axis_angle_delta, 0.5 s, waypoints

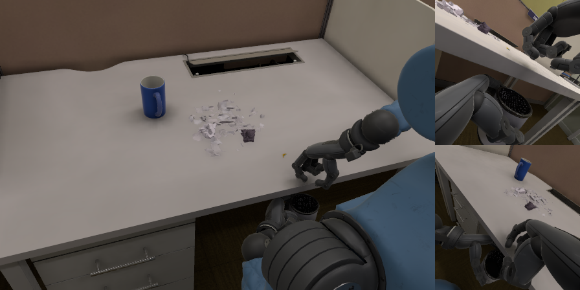R 406 -17 779, -20 15 -97, 93 34 -14, 7, tips 17 32 107, 26 65 110, 6 44 75, -13 40 67. L 408 -20 667, -9 -92 -38, -100 10 0, 69, tips 17 -1 124, 27 -89 126, 6 -84 125, -16 -84 121. Camera -43 479 1449, 66 -34 -67, -41 -91 5

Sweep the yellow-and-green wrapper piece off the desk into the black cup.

right position: 0.2 0.0 1.0; gripper: 0.5; thumb: 0.0 -0.1 0.0; index: 0.0 -0.3 -0.1; middle: 0.0 -0.1 0.0; ring: 0.0 0.0 0.0
left position: 0.0 0.0 0.0; gripper: 5.3; thumb: 0.0 -1.1 0.1; index: 0.1 0.0 0.0; middle: 0.0 1.0 -0.1; ring: -0.1 0.1 0.0
